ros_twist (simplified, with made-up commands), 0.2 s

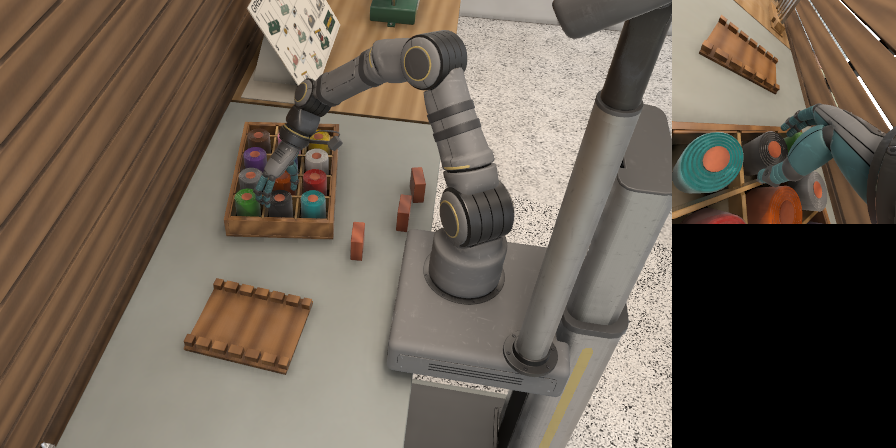R 452 -156 890, 2 0 -100, 60 80 2, 63, tips 12 2 105, 17 77 105, 3 77 106. Base. Camera 135 865 1878, 13 -69 -71, -98 -19 0

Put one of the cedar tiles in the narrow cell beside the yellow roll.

twist: {linear: {x: -0.108, y: -0.069, z: 0.061}, angular: {x: 0.02, y: 0.09, z: -0.24}}
gripper: {position: 0.063}
thumb: {thumb_x: 0.000, thumb_y: 0.000, thumb_z: 0.000}
index: {index_x: 0.000, index_y: 0.000, index_z: 0.000}
middle: {middle_x: 0.000, middle_y: 0.000, middle_z: 0.000}
cmd_vel: {linear: {x: 0.000, y: 0.000}, angular: {z: 0.00}}
